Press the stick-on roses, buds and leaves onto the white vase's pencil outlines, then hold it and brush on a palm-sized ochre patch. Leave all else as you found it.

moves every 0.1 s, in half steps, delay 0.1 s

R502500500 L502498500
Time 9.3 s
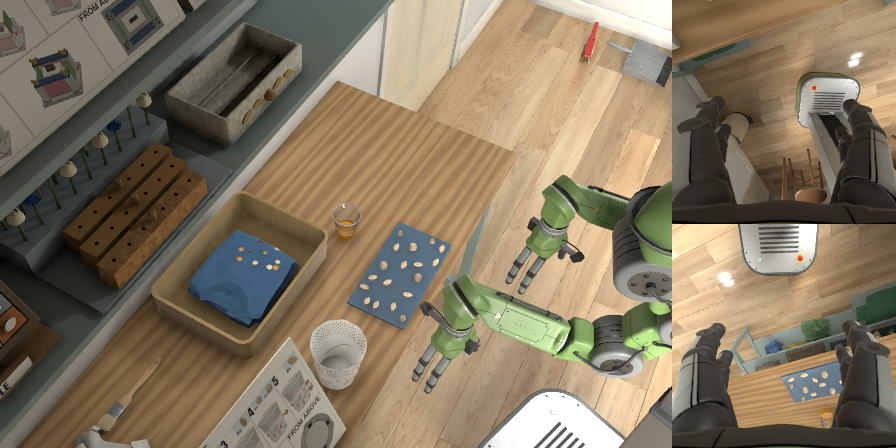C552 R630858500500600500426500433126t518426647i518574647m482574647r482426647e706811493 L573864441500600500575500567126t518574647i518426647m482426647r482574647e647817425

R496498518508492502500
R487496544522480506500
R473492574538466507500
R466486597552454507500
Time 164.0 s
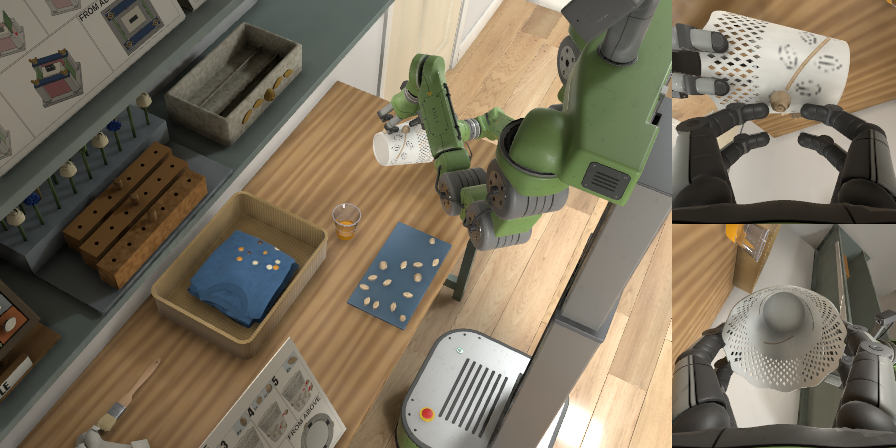C552 R571864607411486458533415459112t519435647i518564647m482564647r482438647e639825573 L556845605486594531410501456031t518524631i518477630m482476631r482524631e582809514

Ri502459501m502461501r502536501 L493466461502486499500
Ri502459501m502461501r502536501 L488478427502474496500e504522455
Ri502459501m502461501r502536501 L482498395503462495500e506536430
R502496496492498496500i502459501m502461501r502536501 L477522380503456495500e511544414
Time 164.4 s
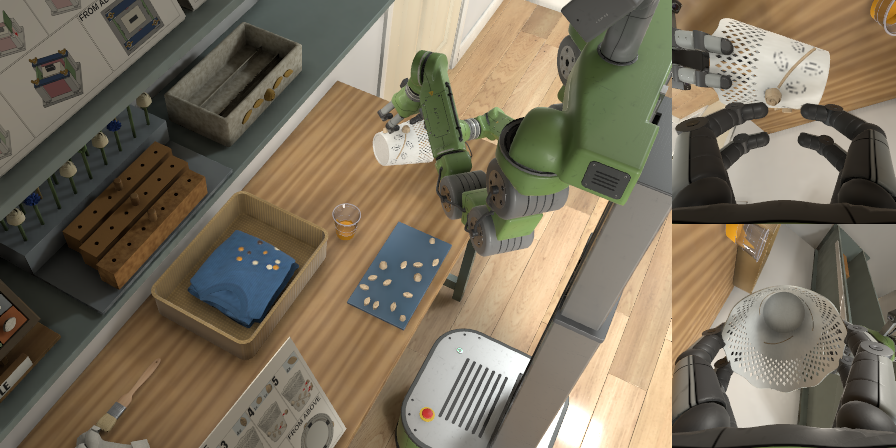C552 R571864607411486458533415459112t519435647i518564647m482564647r482438647e639826573 L554840596484594530416503445032t518524631i518476631m482476631r482524631e583813505

R500496497484496493500i502459501m502461501r502536501 L476540382502454496500
R500498497477496488500i502459501m502461501r502536501 L477558389499454496500
R500500497473496486500i502459501m502461501r502536501 L475566393497454497500
R502500499474496488500i502459501m502461501r502536501 L474572399497454497500
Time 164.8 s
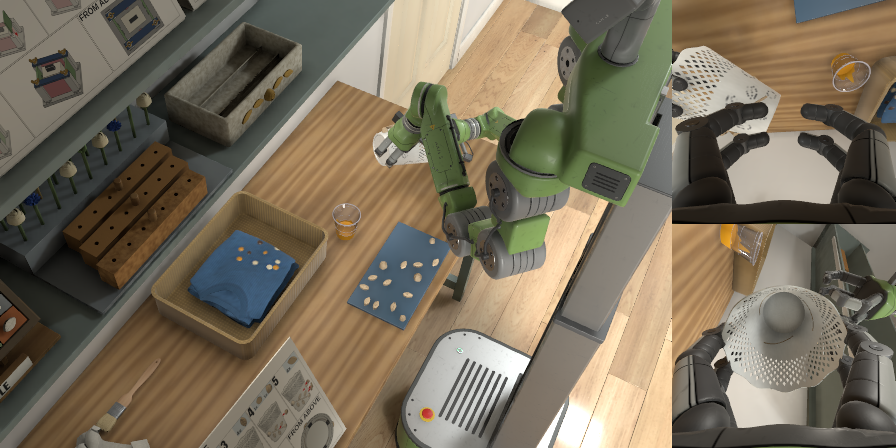C552 R571863606411486457530410468112t519435647i518564647m482564647r482438647e638825573 L549847575478594527435506424032t518524631i518476631m482476631r482524631e586819491

R502498499478496490500i502459501m502461501r502536501 L474574401496452498500
R500496497488498495500i502459501m502461501r502536501 L475578403497452500500
Ri502459501m502461501r502536501 L475578406496452501500
R500498497i502459501m502461501r502536501 L475580406496452501500
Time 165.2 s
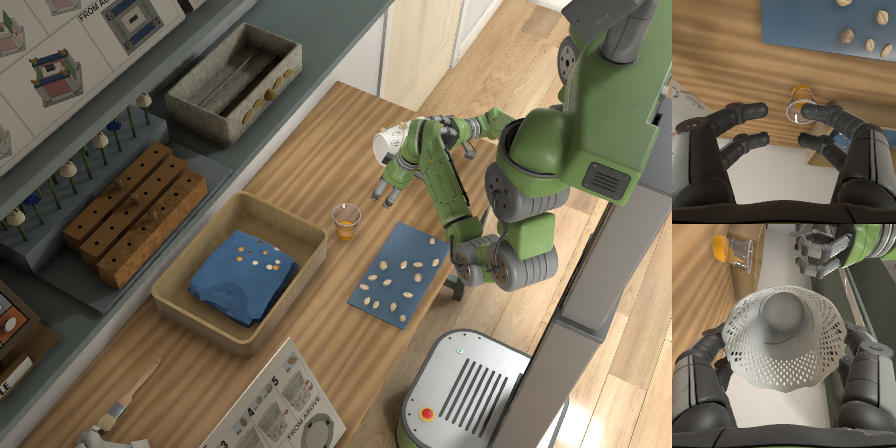C552 R571864606411486457523404483112t519435647i518564647m482564647r482438647e638824574 L543864553472595515467506406032t518524631i518476631m482476631r482524631e591824473

Ri502459501m502461501r502536501 L474576407496452501500
Ri502459501m502461501r502536501 L474576404494452502500
Ri502459501m502461501r502536501 L474574404495452504500
Ri502459501m502461501r502536501 L476574407495454504500
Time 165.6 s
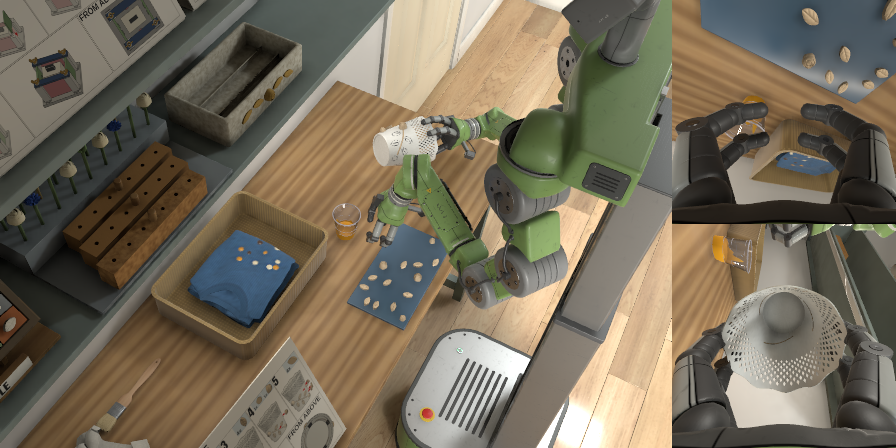C552 R571864606411486457523404483112t519435647i518564647m482564647r482438647e638824574 L537880533468595502501502400032t518524631i518476631m482476631r482524631e595826464

Ri502459501m502461501r502536501 L480568420495460504500
Ri502459501m502461501r502536501 L488554445497472503500
Ri502459501m502461501r502536501 L494538471498486501500
Ri502459501m502461501r502536501 L498520488500494503500
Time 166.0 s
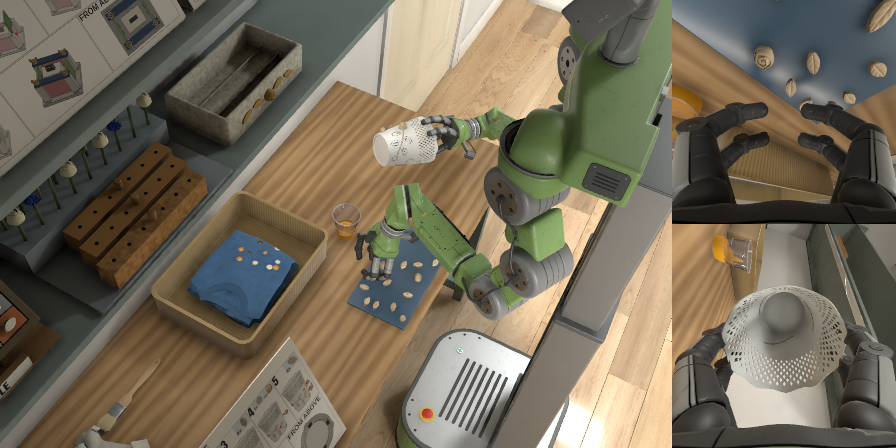C552 R571864606411486457523404483112t519435647i518564647m482564647r482438647e638824574 L534893519468594492525500403032t518524631i518476631m482476631r482524631e597827461

Ri502459501m502461501r502536501 L500510494
Ri502459501m502461501r502536501
Ri502459501m502461501r502536501
Ri502459501m502461501r502536501
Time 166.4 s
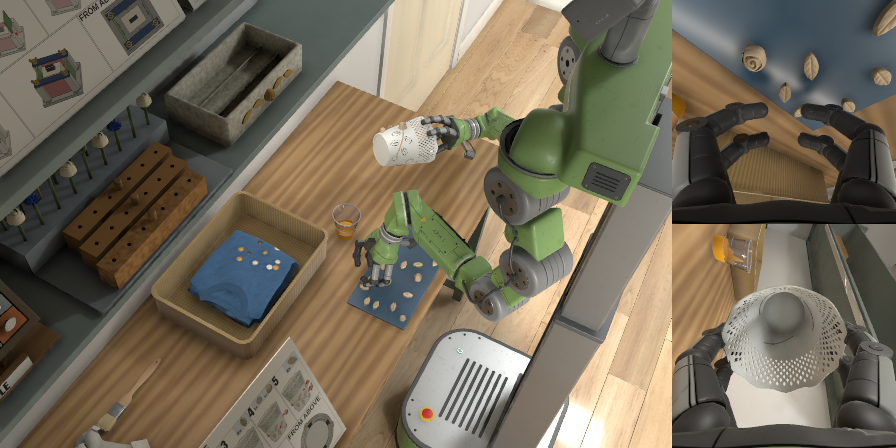C552 R571864606411486457523404483112t519435647i518564647m482564647r482438647e638824574 L533895518467594491527500404032t518524631i518476631m482476631r482524631e598827461

Rt499531503i502459501m502461501r502536501
Ri502459501m502461501r502536501 L502500499t500497500i500503500m500503500r500497500
Ri502459501m502461501r502536501 L500510497500504500500t500495500i500505500m500505500r500495500
Ri502459501m502461501r502536501 L500520497500508500500t500495500i500505500r500495500
Ri502459501m502461501r502536501 L500522497500508500500i500505500m500505500r500495500
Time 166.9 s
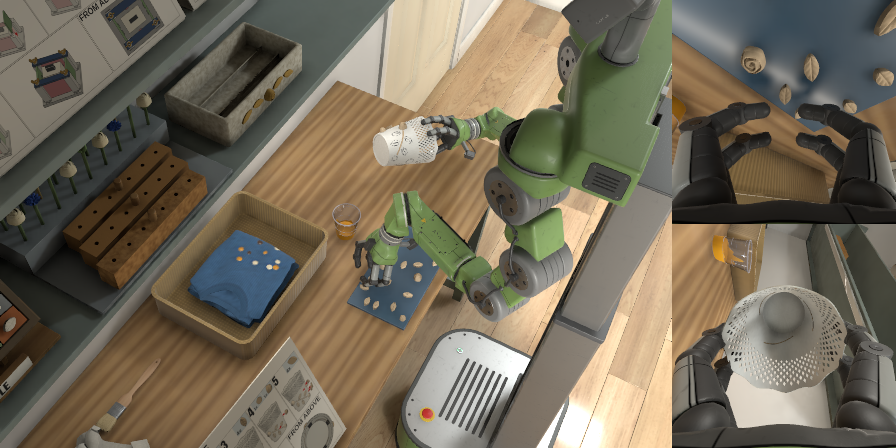C552 R571864606411486457523404483112t518435647i518564647m482564647r482438647e638824574 L533897518467594491524500403024t518520631i518480631m482480631r482520631e598828461

Ri502459501m502461501r502536501 L500518497t500498500i500505500m500505500r500495500
Ri502459501m502461501r502536501 L500512497t500498500i500505500m500505500r500495500
Ri502459501m502461501r502536501 Lt500497500i500505500m500505500r500495500
Ri502459501m502461501r502536501 L502502499t500496500i500505500m500505500r500495500
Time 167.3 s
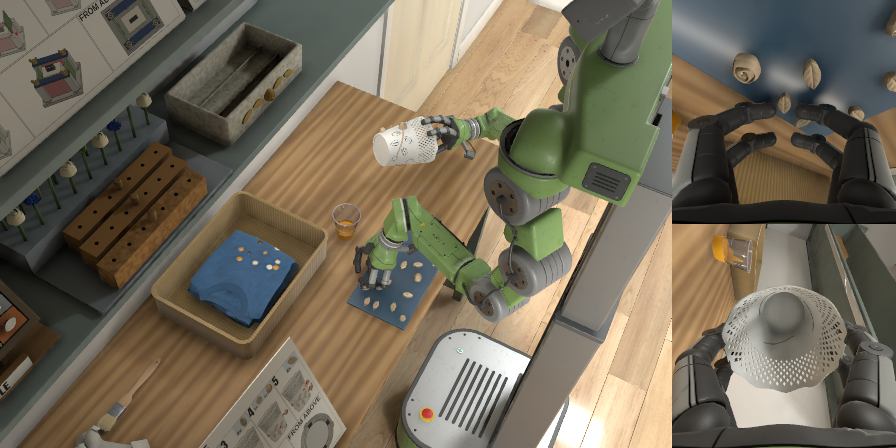C552 R571864606411486457523404483112t518435647i518564647m482564647r482438647e638824574 L533900518467594492522500403016t518517631i518486631m482486631r482514631e598828461

Ri502459501m502461501r502536501 Lt500496500i500505500m500505500r500495500
Ri502459501m502461501r502536501 Lt500496500i500505500m500505500r500495500
Ri502459501m502461501r502536501 Lt500496499i500505500m500505500r500495500
Ri502459501m502461501r502536501 Lt500501499i500500499m500505500r500495500
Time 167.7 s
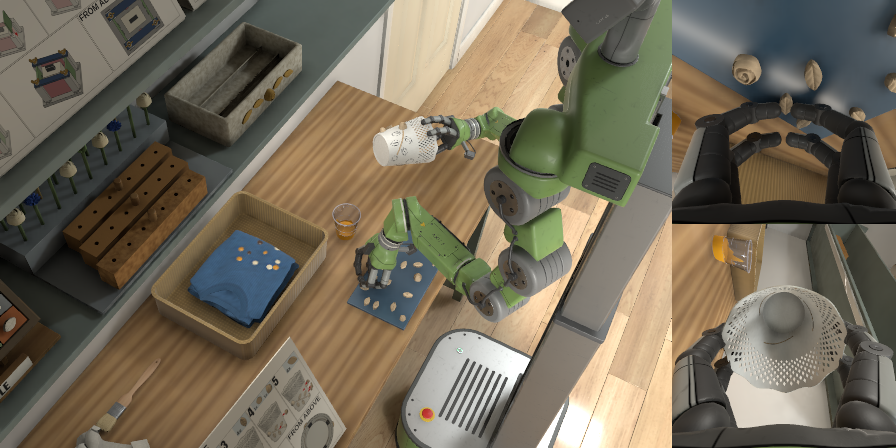C552 R571864606411486457523404483112t518435647i518564647m482564647r482438647e638824574 L533900518466594492522500403008t518513632i518489631m482491631r482509631e598828461

Ri502459501m502461501r502536501 Lt500499498i500502498m500501499r500499499
Ri502459501m502461501r502536501 Lt500496497i500507496m500504497r500496497
Ri502459501m502461501r502536501
Ri502459501m502461501r502536501
Ri502459501m502461501r502536501 Lt500495498i500508496m500504498r500495497
Ri502459501m502461501r502536501 L500498497
Ri502459501m502461501r502536501 Li500507496m500503498r500496498
Ri502459501m502461501r502536501 L500496497t500496498
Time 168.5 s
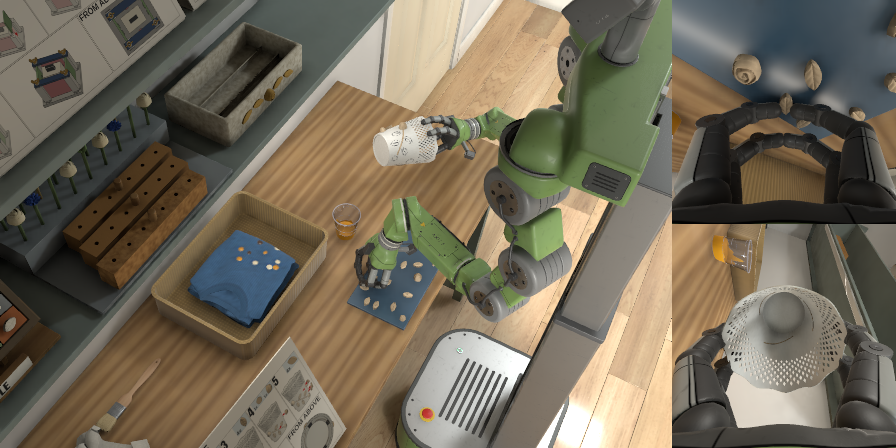C552 R571864606411486457523404483112t518435647i518564647m482564647r482438647e638825574 L533900518467594492523500403008t518513631i518489631m482494629r482506629e598828461

Ri502459501m502461501r502536501 L500492497
Ri502459501m502461501r502536501 L502488499i500508496m500504498
Ri502459501m502461501r502536501 L503482500r500497498
Ri502459501m502461501r502536501 L504460517500498500500
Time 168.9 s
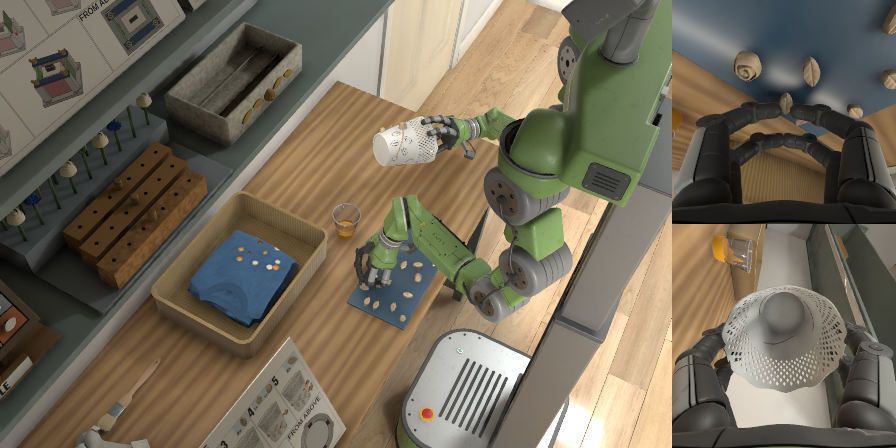C552 R571864606411486457523404483112t518435647i518564647m482564647r482438647e638824574 L533898518466594492523500403008t518513631i518490631m482494629r482506629e598828461

Ri502459501m502461501r502536501 L507434539500496500500i500507496
Ri502459501m502461501r502536501 L509420566502494499500t500495497i500508496r500496498
Ri502459501m502461501r502536501 L510418586500492497500t500494497i500509495m500505497r500495497
Ri502459501m502461501r502536501 L507418599499490498500t500494496i500510494m500506496r500494496
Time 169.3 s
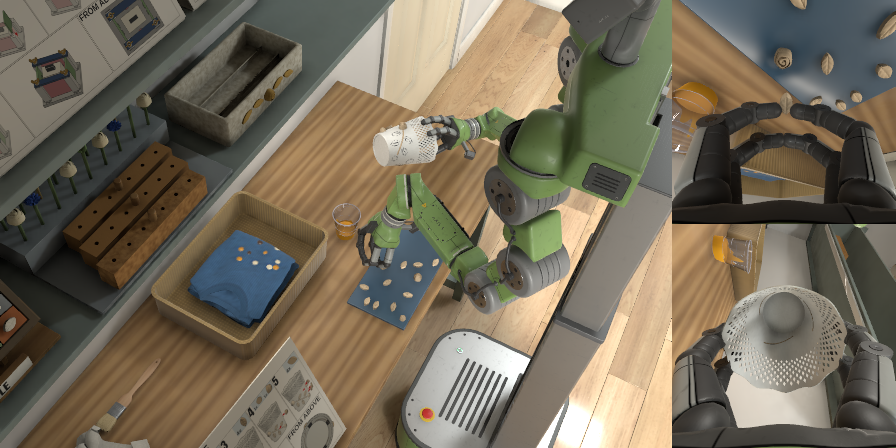C552 R571864606411486457523404483112t518435647i518564647m482564647r482438647e638824574 L535884530467594491526500404008t518513631i518490631m482494629r482506629e593826469

Ri502459501m502461501r502536501 L504420601499490498500t500493496i500511494m500507496r500493496e457480594
Ri502459501m502461501r502536501 L503420600500492497500i500510494m500506497r500494497e461476596
Ri502459501m502461501r502536501 L501418597502492499500t500496498i500507497m500503499r500497499
Ri502459501m502461501r502536501 L501414594502490499500
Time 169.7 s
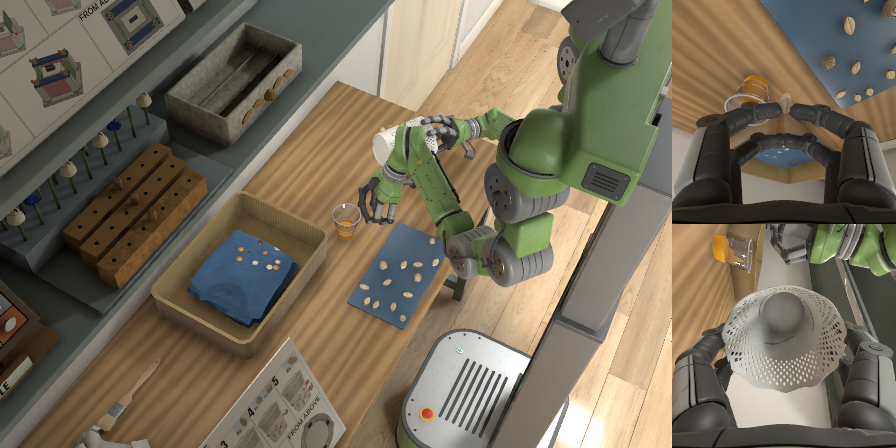C552 R571864607411486457523404483112t518435647i518564647m482564647r482438647e638825574 L535867551468594489532499405008t518513631i518490631m482494629r482506629e585821488

Ri502459501m502461501r502536501 L504414594502490499500i500507496
Ri502459501m502461501r502536501 L509414594502492499500
Ri502459501m502461501r502536501 L515418595503492500500
Ri502459501m502461501r502536501 L525424597503492500500
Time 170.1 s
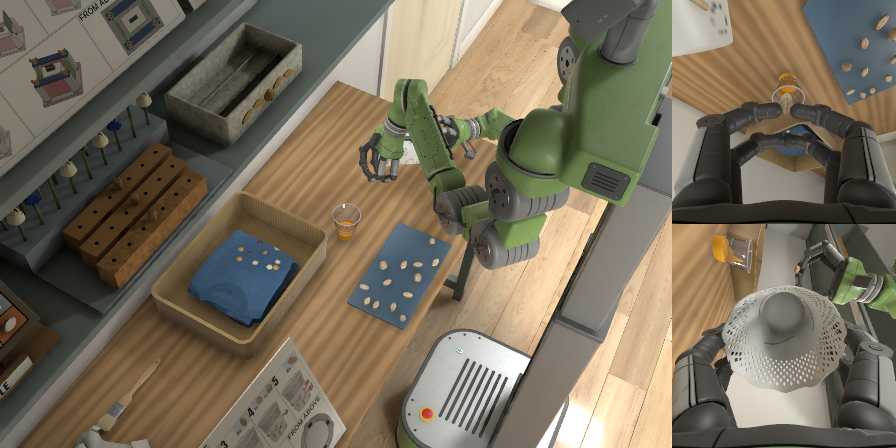C552 R571864606411486457523404483112t518435647i518564647m482564647r482438647e638825574 L536852568470594487538500407008t518513631i518490631m482494629r482506630e581812503

Ri502459501m502461501r502536501 L535434597502492499500
Ri502459501m502461501r502536501 L546454597500494500500
Ri502459501m502461501r502536501 L551476591501496502500t500494496i500508495m500504497r500495497
Ri502459501m502461501r502536501 L539500561501496502500i500509495m500506497r500494497
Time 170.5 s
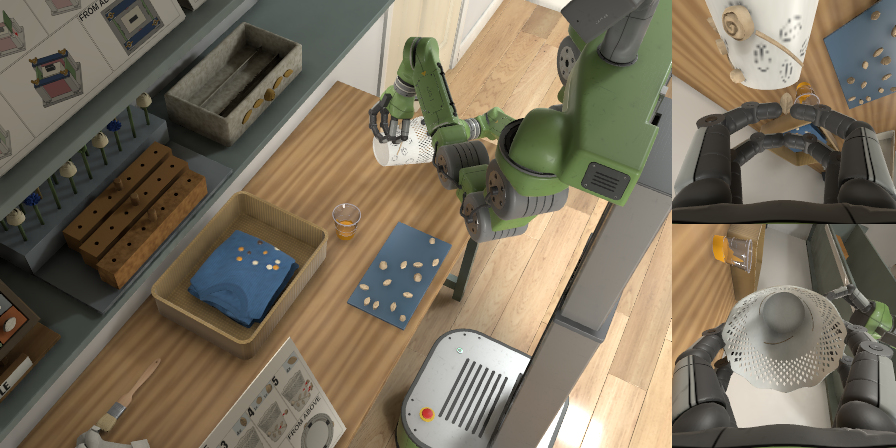C552 R571864607411486457523404483112t518435647i518564647m482564647r482438647e638825573 L545841591470594485543500410008t518513631i518490631m482494629r482506630e581794526

Ri502459501m502461501r502536501 L522514529t500493496i500511494m500507496r500493496
Ri502459501m502461501r502536501 L508518506t500492495i500512493r500492495
Ri502459501m502461501r502536501 Lt500495497i500508496m500504498r500496498
Ri502459501m502461501r502536501 L500502497i500507496m500503498r500497498
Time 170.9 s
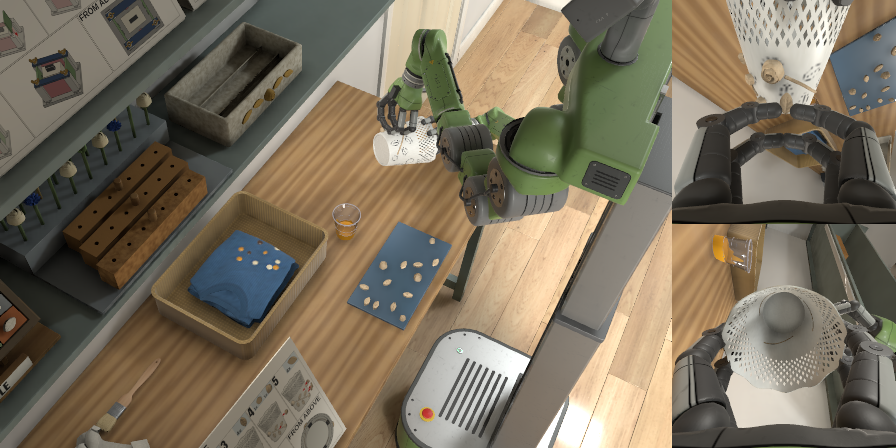C552 R571864606411486457523404483112t518435647i518564647m482564647r482438647e638825573 L548843596470594485544500410008t518513631i518490631m482494629r482506629e582792529

Ri502459501m502461501r502536501
Ri502459501m502461501r502536501
Ri502459501m502461501r502536501
Ri502459501m502461501r502536501
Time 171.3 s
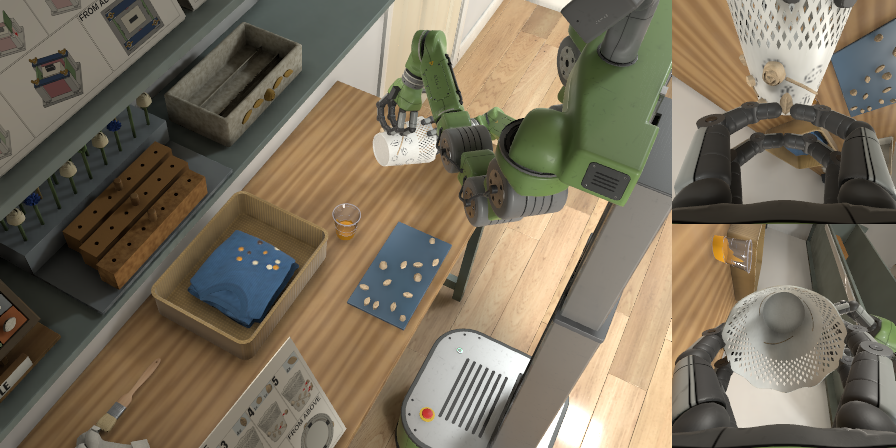C552 R571864606411486457523404483112t518435647i518564647m482564647r482438647e638825573 L548843596470594486544500410008t518513631i518490631m482494629r482506629e582792529

Ri502459501m502461501r502536501 L500508494501498502500
Ri502459501m502461501r502536501 L499518493503496500500e499514498
Ri502459501m502461501r502536501e500502500 L500518494e499516498
Ri502459501m502461501r502536501 L502510496
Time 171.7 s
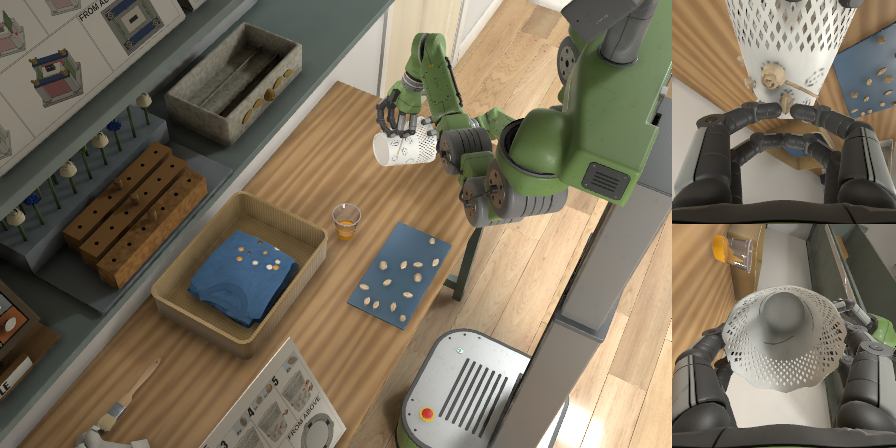C552 R571864606411486457523404483112t518435647i518564647m482564647r482438647e639825573 L548846596470594486545501411008t518513631i518490631m482494629r482506629e582794529

Ri502459501m502461501r502536501
Ri502459501m502461501r502536501 L502502496
Ri502459501m502461501r502536501
Ri502459501m502462501r502536501
R500496497498500501500i502459501m502462501r502536501 Lt500497498i499505497m500502499r500497499
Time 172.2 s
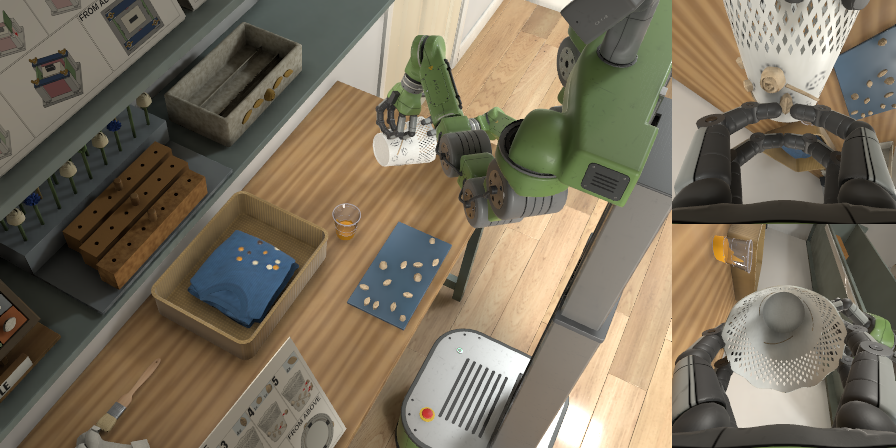C552 R571864607411486457523404483112t518435647i518563647m482564647r482438647e639825573 L548847596470594486546501411008t518513631i518490631m482494629r482506629e582795529

Ri502459501m502462501r502536501 L500498494t500499499i500502499m500501499r500499499
Ri502459501m502462501r502536501 Lt500501500i500499500m500499500r500501500
Ri502459501m502461501r502536501 Lt500502500m500499500
Ri502459501m502461501r502536501 L502496496t500503500i500498500m500498500r500502500
Ri502459501m502461501r502536501 L500492494t500503500i500497500m500498500r500503500
Ri502459501m502461501r502536501 L499486490t500505500i500493500m500493500r500508500
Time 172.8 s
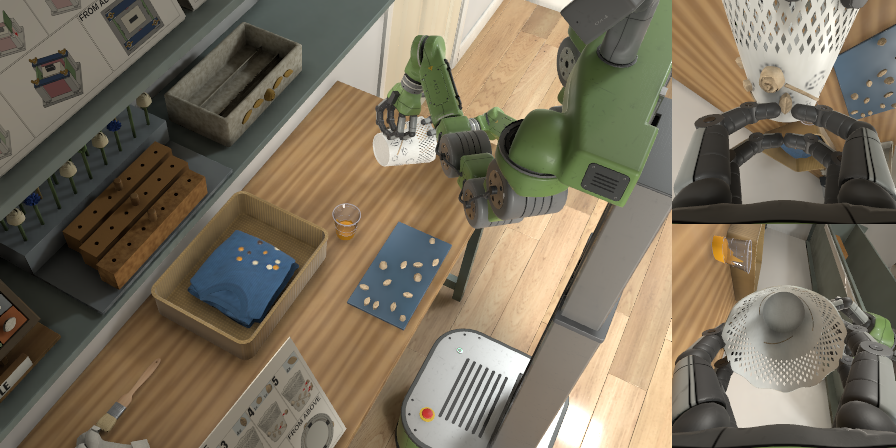C552 R571864607411486457523404483112t518435647i518564647m482564647r482438647e638825573 L548846595470594486546501411012t518515631i518488631m482492629r482508630e582795528

Ri502459501m502461501r502536501 L503488482t500503500m500491501r500509501
Ri502459501m502461501r502536501 L508496475
Ri502459501m502461501r502536501 L507502481t501499500
Ri502459501m502461501r502536501 L505504490i500500499
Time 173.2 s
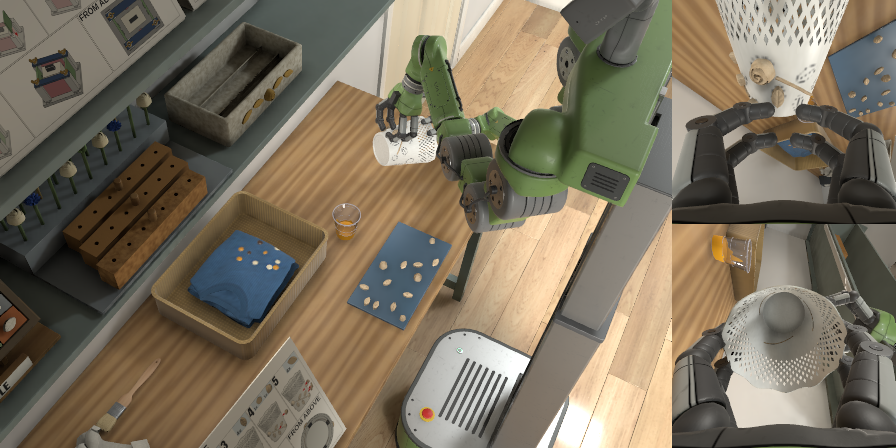C552 R571864607411486457523404483112t518435647i518564647m482564647r482438647e638825573 L548845592470594486545501411021t518519631i518482631m482484630r482516630e582797525

Ri502459501m502461501r502536501 L500506497m500499500r500501500
Ri502459501m502461501r502536501 L502508499
Ri502460501m502462501r502536501 L500506497
Ri502460501m502462501r502536501 L502502496i500499501
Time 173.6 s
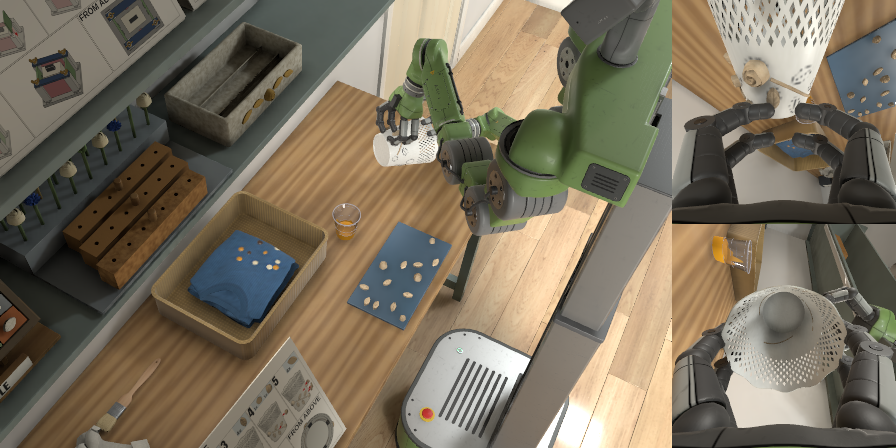C552 R571864606411486457523404483112t518435647i518563647m482563647r482438647e638825573 L548846592470594486546501411019t519518631i518483630m482483630r482517630e582797525

Ri502460501m502462501r502536501 L502496496
Ri502460501m502462501r502536501 L500490497i500498502
Ri502460501m502461501r502536501 L500492506
Ri502459501m502461501r502536501 L496496511
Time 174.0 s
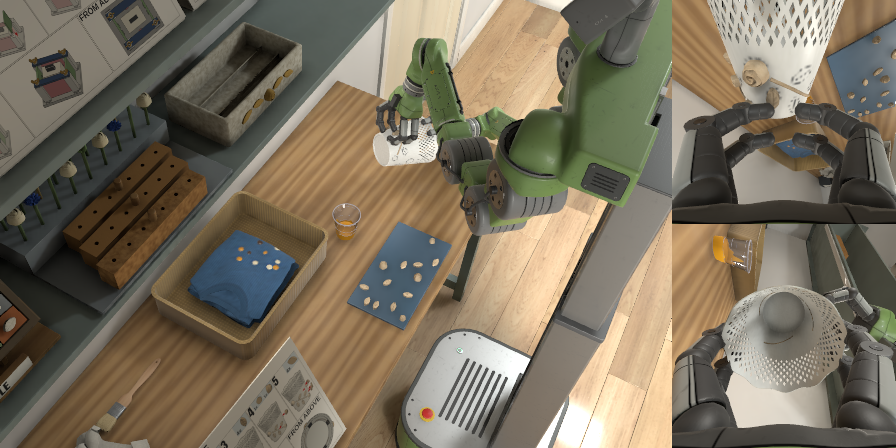C552 R571864607411486457523404483112t518436647i518564647m482564647r482438647e638825573 L548846592470594486546501411020t519518631i518482631m482482630r482518630e582796526

Ri502459501m502461501r502536501 L499504508
Ri502459501m502461501r502536501 L500508503
Ri502459501m502461501r502536501 L502508496i500501500
Ri502459501m502461501r502536501
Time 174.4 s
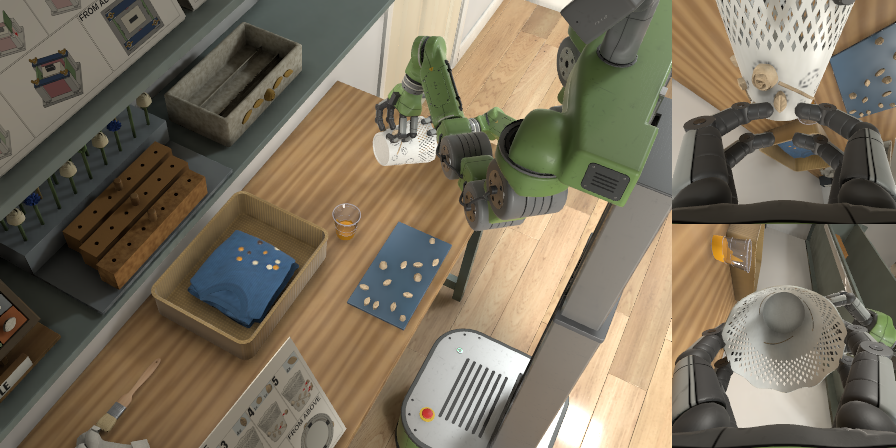C552 R571864607411486457523404483112t518435647i518564647m482564647r482438647e638825573 L548847594470594486546501411021t519518631i518481631m482482630r482518630e582796527

Ri502459501m502461501r502536501
Ri502459501m502461501r502536501
Ri502459501m502461501r502536501
Ri502459501m502461501r502536501
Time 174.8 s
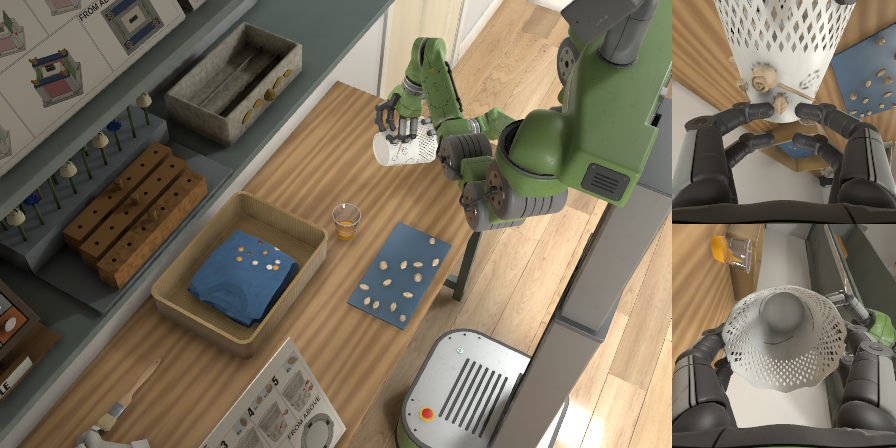C552 R571864607411486457523404483112t518435647i518564647m482564647r482438647e638825573 L548847594470594486546501411020t519518631i518482631m482482630r482518630e582796527

Ri502459501m502461501r502536501
Ri502459501m502461501r502536501 L503496495
Ri502459501m502461501r502536501 L505494493500498500500
Ri502459501m502461501r502536501 L505496493
Ri502459501m502461501r502536501 L503496495
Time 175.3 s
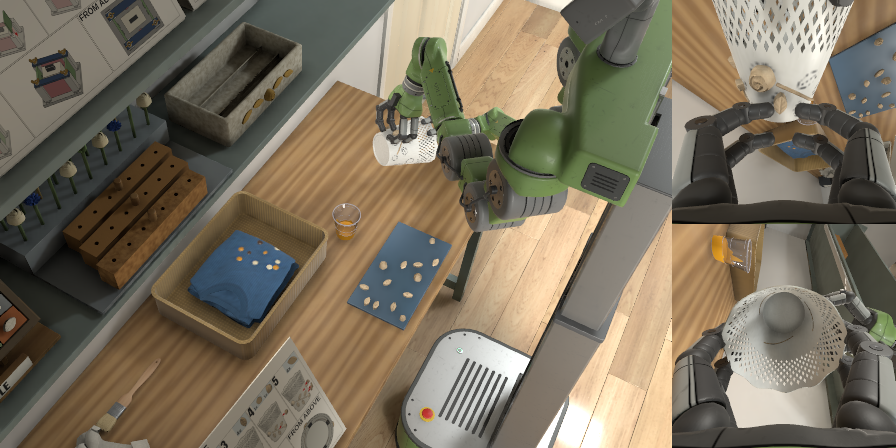C552 R571864607411486457523404483112t518435647i518564647m482564647r482438647e638825573 L549847594470594486546501411020t519518631i518482631m482482630r482518630e582796527

Ri502459501m502461501r502536501
Ri502459501m502461501r502536501
Ri502459501m502461501r502536501
Ri502459501m502461501r502536501
Ri502459501m502461501r502536501
Ri502460501m502461501r502536501
Ri502460501m502461501r502536501
Ri502459501m502461501r502536501 L499494498
Ri502459501m502461501r502536501 L497490503
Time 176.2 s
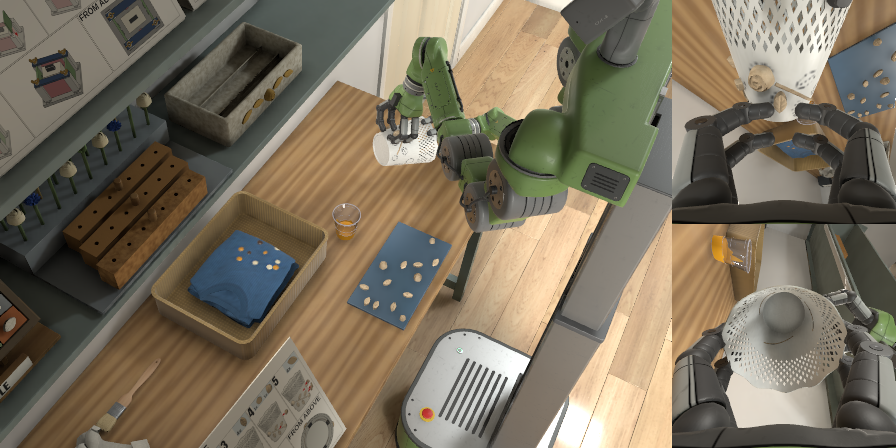C552 R571864607411486457523404483112t518436647i518564647m482564647r482438647e638825573 L549847593470594486546501411020t519518631i518482631m482482630r482518630e582796527

Ri502459501m502461501r502536501 L490488513
Ri502460501m502461501r502536501 L487492522
Ri502460501m502461501r502536501 L490496516
Ri502460501m502461501r502536501 L497504505
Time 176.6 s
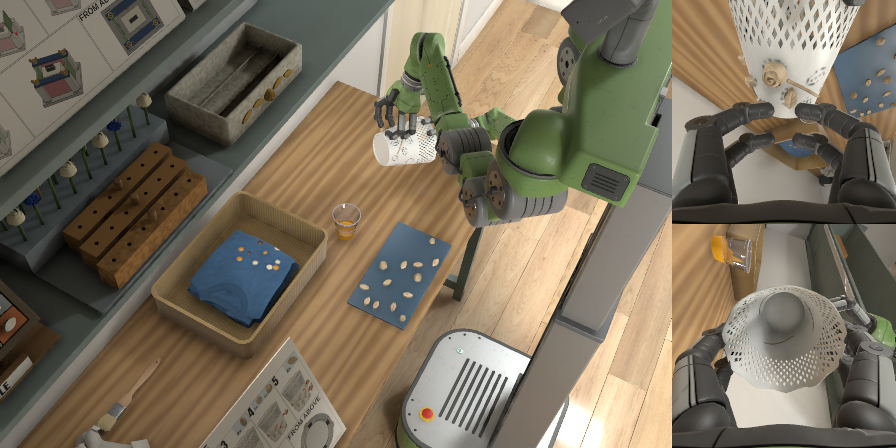C552 R571864606411486457523404483112t518436647i518564647m482564647r482438647e638825573 L547845596470594485546501411020t519518631i518482631m482482630r482518630e581793530

Ri502459501m502461501r502536501 L500508497
Ri502459501m502461501r502536501 L500506494
Ri502460501m502462501r502537501
Ri502460501m502462501r502537501 L502502496
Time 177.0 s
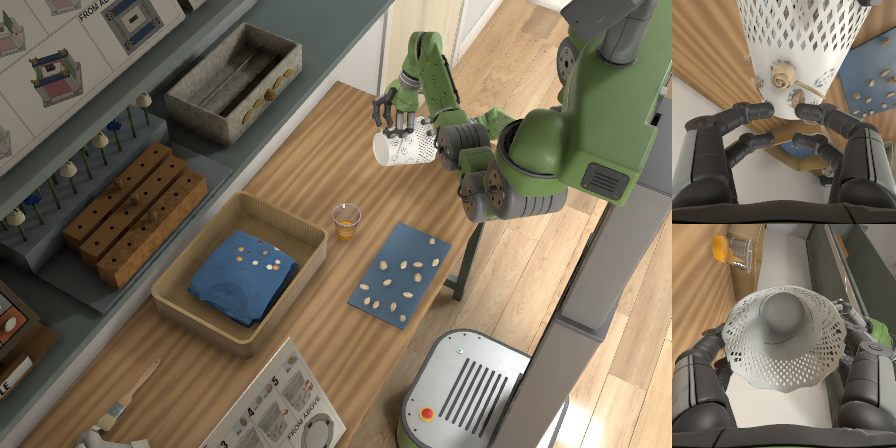C552 R571864607411486457523404483112t518435647i518563647m482563647r482437647e639825573 L546846597470594486546501411020t519518630i518482631m482482630r482518630e581793531

Ri502460501m502462501r502537501 L502496496
Ri502460501m502462501r502537501 L503492495
Ri502460501m502461501r502536501 L508492488t499501500
Ri502460501m502461501r502536501 L513498481
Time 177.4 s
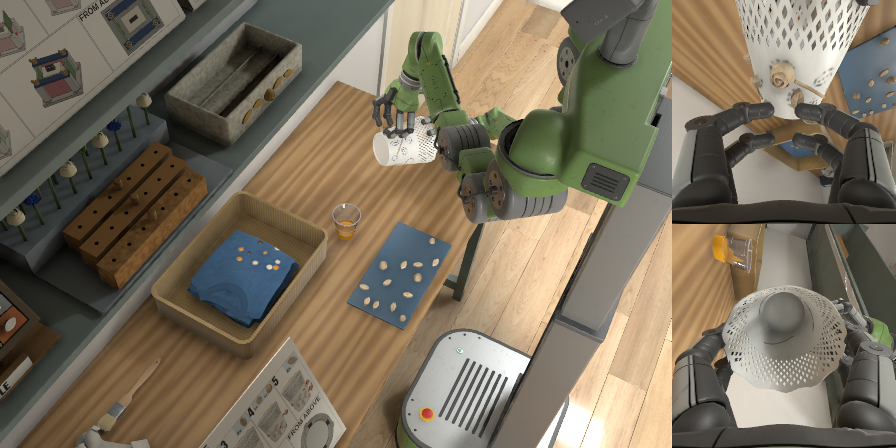C552 R571864607411486457523404483112t518436647i518564647m482564647r482438647e639825573 L546846597470594486546501411020t519518631i518482631m482482630r482518630e581792530

Ri502460501m502461501r502536501 L510504484
Ri502460501m502461501r502536501 L505508490
Ri502460501m502461501r502536501 L500506497t501500500
Ri502460501m502461501r502536501
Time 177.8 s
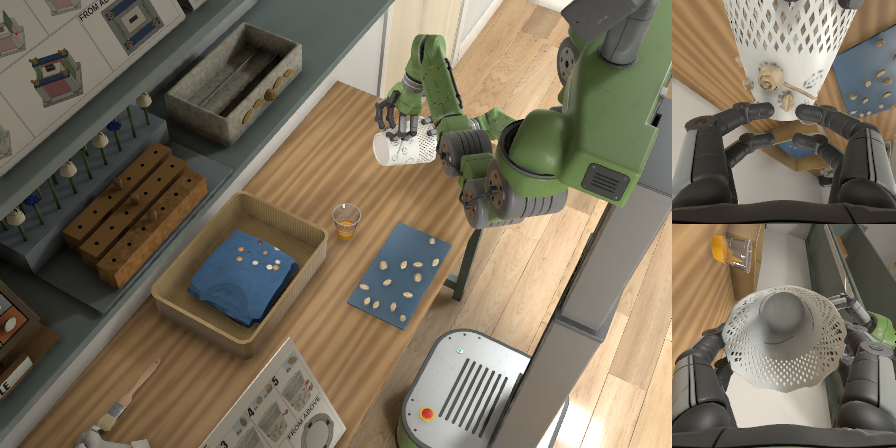C552 R571864606411486457523404483112t518436647i518564647m482564647r482438647e639825573 L548846595470594486546501411021t518518630i518482631m482482630r482518630e582794528

Ri502460501m502461501r502536501
Ri502460501m502461501r502536501
Ri502460501m502461501r502536501 L502498496
Ri502460501m502461501r502536501
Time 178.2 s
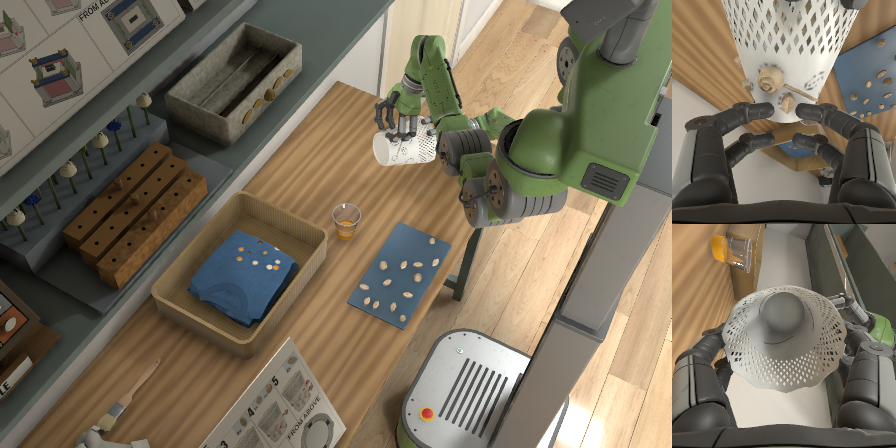C552 R571864607411486457523404483112t518436647i518564647m482564647r482438647e638825573 L548847595470594486546501411021t519518630i518482631m482482630r482518630e582794528

Ri502460501m502461501r502536501
Ri502460501m502461501r502536501
Ri502460501m502461501r502536501 L502498499
Ri502460501m502461501r502536501 L500498503
Ri502460501m502461501r502536501
Ri502460501m502461501r502536501 L500496500
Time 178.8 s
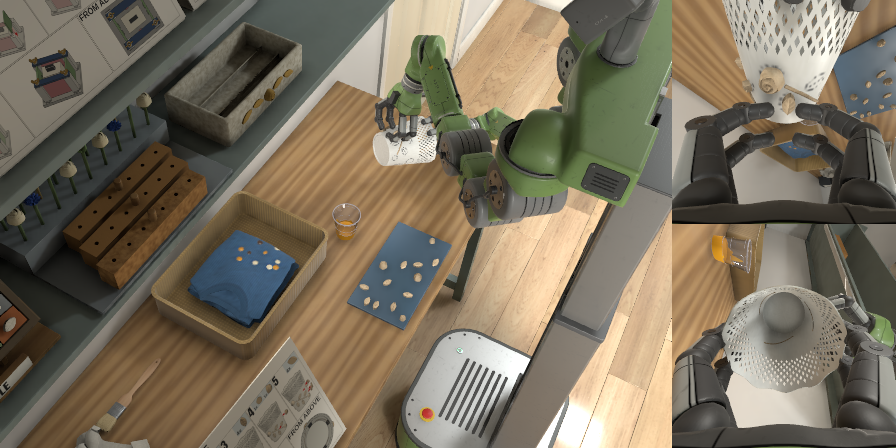C552 R571864607411486457523404483112t518436647i518564647m482564647r482438647e638825573 L548847596470594486546501411021t519519630i518482631m482482630r482518630e582794529

Ri502460501m502461501r502536501
Ri501460501m501461501r502536501 L500498497t499499500
Ri501460501m501461501r501536501
Ri501460501m501461501r501537501
Ri501460501m501461501r501537501
Ri501460501m501461501r501537501 Lt500499500
Ri501460501m501461501r501536501
Ri501460501m501461501r501537501 L500498497
Ri501460501m501461501r501537501
Ri501460501m501461501r501537501
Ri501460501m501461501r501537501 L500496497t501499500
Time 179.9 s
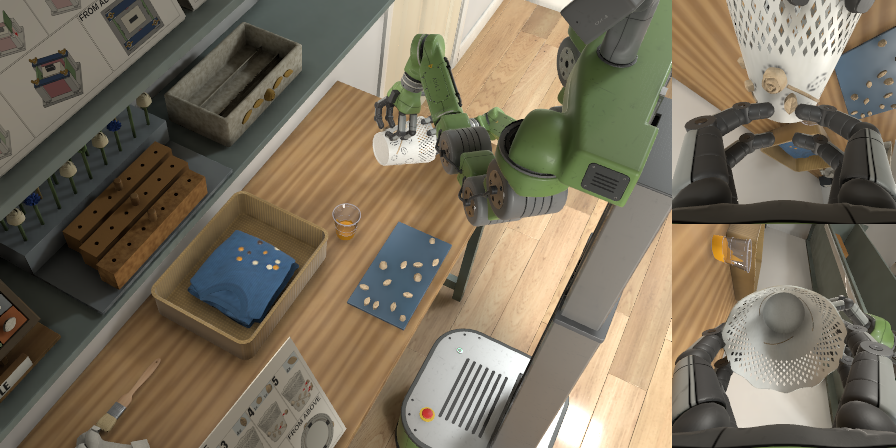C552 R571864607411486457523404483112t518435647i518564647m482564647r482438647e639825573 L548847596470594486546501411020t518518631i518482631m482482630r482518630e582794529

Ri501460501m501461501r501537501
Ri501460501m501461501r501537501
Ri501460501m501461501r501536501 L502500496
Ri501460501m501461501r501536501 L502500493
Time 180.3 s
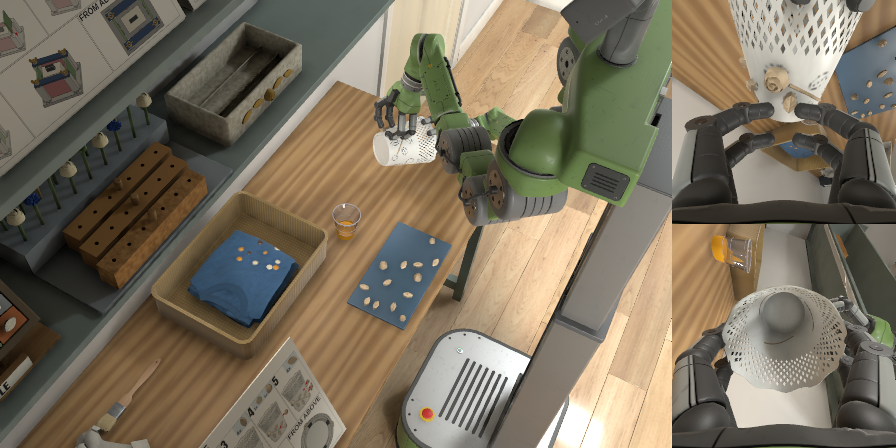C552 R571864607411486457523404483112t518436647i518564647m482564647r482438647e639825573 L548846596470594486546501411019t519517631i518482631m482482630r482518630e581793530

Ri501460501m501461501r501536501 L504502492t500501500
Ri501460501m501461501r501537501
Ri501460501m501461501r501537501 L502498496
Ri501460501m501461501r501536501 L500496500
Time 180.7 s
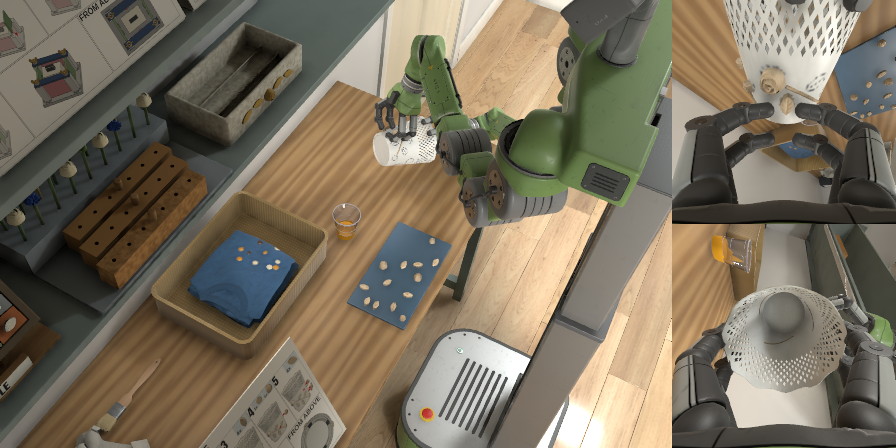C552 R571864607411486457523404483112t518436647i518564647m482564647r482438647e638825573 L548847596470594486546501411020t519518631i518482631m482482630r482518630e582794529

Ri501460501m501461501r501536501 L498496501
Ri501460501m501461501r501536501
Ri501460501m501461501r501537501
Ri501460501m501461501r501537501
